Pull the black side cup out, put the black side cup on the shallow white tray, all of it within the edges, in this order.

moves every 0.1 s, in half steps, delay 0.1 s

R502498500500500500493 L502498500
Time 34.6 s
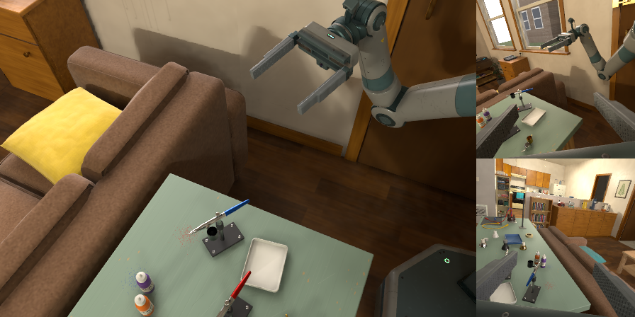C552 R513635394424520438436499577128e602697442 L567632267470528591595502531128e656657181

R498502490501506496500
R489510478502516487489
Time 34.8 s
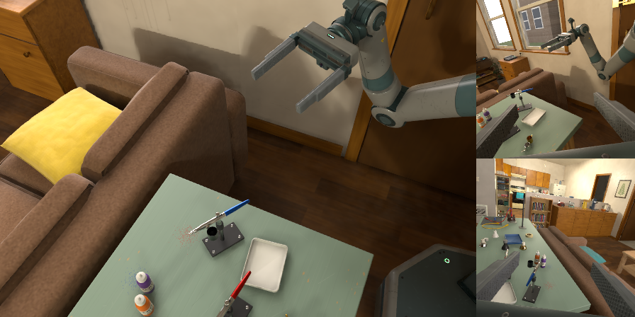C552 R513635394424520438436499577121e602697442 L567632267470528591595502531128e656657181

R480520459502526479500
R470528443501532473489
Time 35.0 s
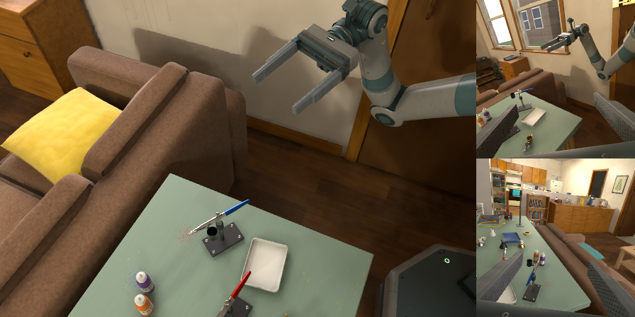C552 R512636392422523441440501580110e601696442 L566632267470528591595502531128e655656181

R466532431502536471500
R465532425502536471489
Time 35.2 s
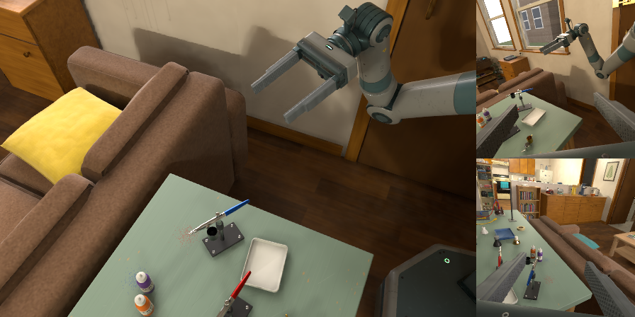C552 R509639387420530449448505585099e598694443 L567632267470528591595502531128e655656181

R467532425502538471500
R467532425502538471489
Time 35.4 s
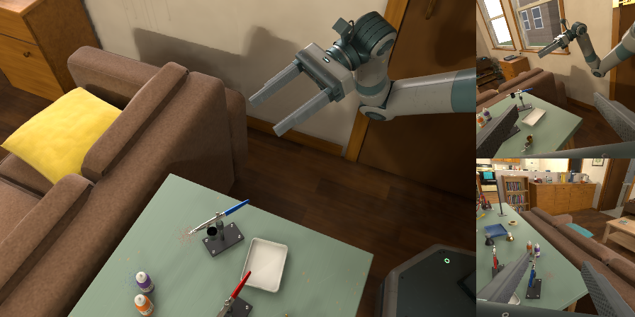C552 R506642381418537457457508590088e591691443 L566632267470528591595502531128e655656181

R469530425502538469500e377426463
R468528423502536469488e374410462 L504498499
